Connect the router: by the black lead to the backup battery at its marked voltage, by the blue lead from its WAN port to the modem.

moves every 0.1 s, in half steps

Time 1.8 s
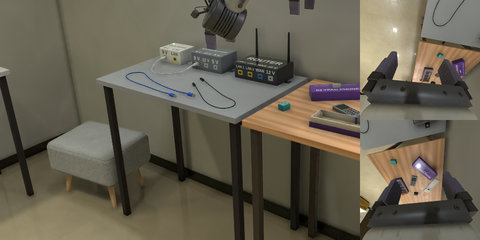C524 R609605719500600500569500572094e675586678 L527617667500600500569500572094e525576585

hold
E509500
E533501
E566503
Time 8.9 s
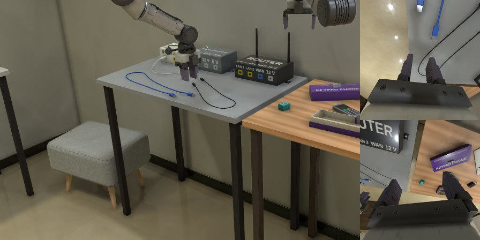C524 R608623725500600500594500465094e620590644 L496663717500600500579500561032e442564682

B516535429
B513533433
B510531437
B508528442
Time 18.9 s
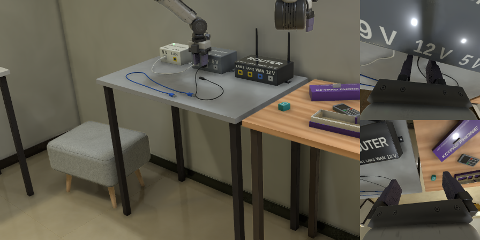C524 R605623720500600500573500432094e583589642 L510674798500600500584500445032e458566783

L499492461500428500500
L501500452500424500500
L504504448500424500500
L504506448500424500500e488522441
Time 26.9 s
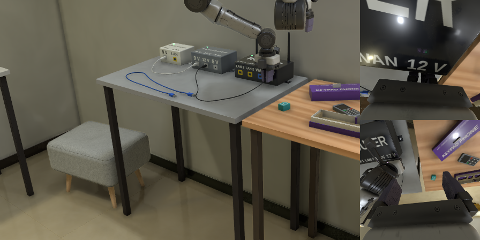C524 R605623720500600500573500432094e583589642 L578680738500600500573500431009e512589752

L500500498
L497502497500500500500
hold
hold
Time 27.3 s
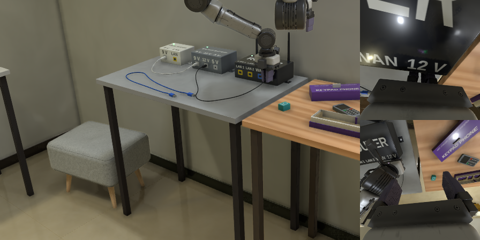C524 R605623720500600500573500432094e583589642 L578680738500600500573500431009e512589752

L498502499500500500523
L500500498
L500500500
hold
hold
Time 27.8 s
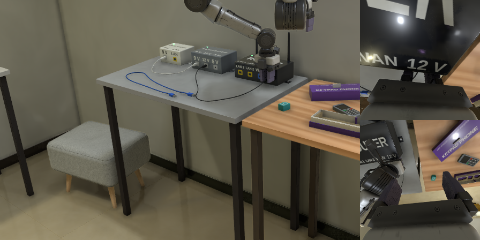C524 R605623720500600500573500432094e583590642 L578680738500600500573500431029e512589752

hold
L500496500
L497492497
L492484494500502500500
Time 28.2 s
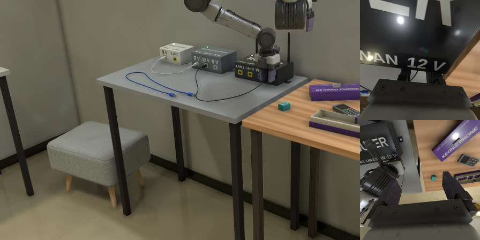C524 R605623720500600500573500432094e583589642 L578679738500600500573500431032e511589753

L488476491500506500500
L479472489500514500500
L466474487500526500500
L444482490500536500500
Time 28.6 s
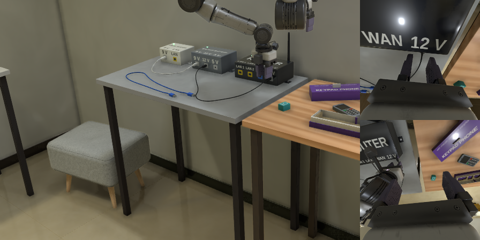C524 R605623720500600500573500432094e583589642 L573674736500600500565500424032e504589755

L425492495500542500500
L407498497500546500500
L399502499500546500500e430482545
L397504499500546500500
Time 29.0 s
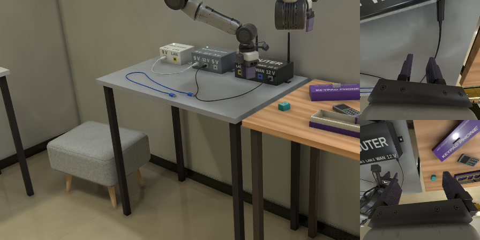C524 R605623720500600500573500432094e583590642 L555673735500600500537500407032e490586763

L397504499500546500500
L397502497498544500500
L395504498498544500500
L395504500500546500500
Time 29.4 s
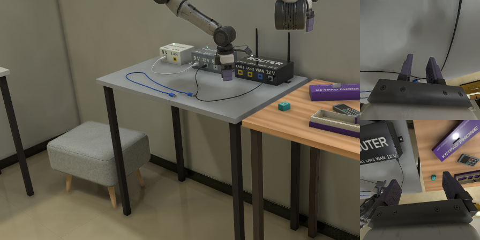C524 R605623720500600500573500432094e583590642 L532673735500600500503500400032e476580771

L395504498500546500500
L397502497500544500500
L397502497500544500500e459470526
L397504497500546500500
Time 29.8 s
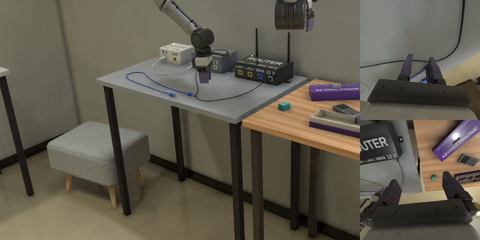C524 R605623720500600500573500432094e583590642 L510674734500600500470500405032e465574776

L397504499500546500500
L395502498500546500500
L397502499500546500500
L405502500500544500500
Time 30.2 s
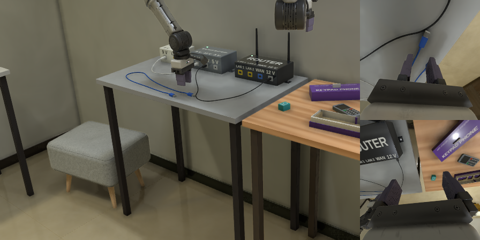C524 R605623720500600500573500432094e583590642 L487674734500600500439500421032e457568779

L419502498500540500500
L444502499500530500500
L467502499500518500500
L486502501500508500500
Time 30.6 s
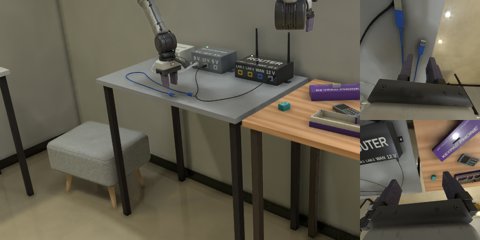C524 R605623720500600500573500432094e583590642 L474675734501600500422500437032e453565780

L496500499
hold
hold
L500506500
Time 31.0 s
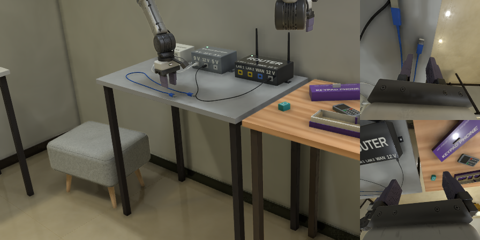C524 R605623720500600500573500432094e583590642 L474675734500600500422500438032e452565780

L500514500
L502524501500500502500
L502534501e522520489
L502538501e523524486
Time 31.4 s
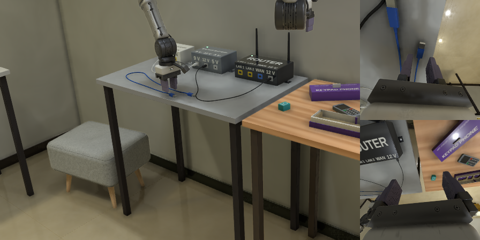C524 R605623720500600500573500432094e583590642 L474681734500600500422500438032e455568778

L500538502500502500467
L500528502
L500516502
L502508500
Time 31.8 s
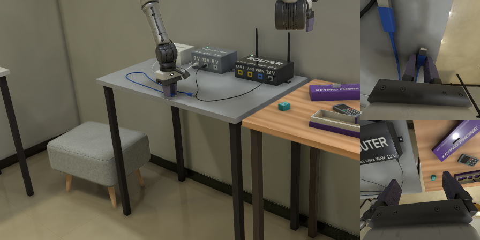C524 R605623720500600500573500432094e583590642 L474686734500600500421500439017e458571775

L500502500
hold
hold
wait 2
L500496500
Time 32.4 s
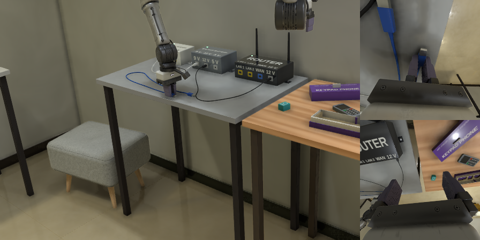C524 R605623720500600500573500432094e583590642 L474686734500600500421500439013e458571775

L500488500
L500476500
L500468500
L510464500
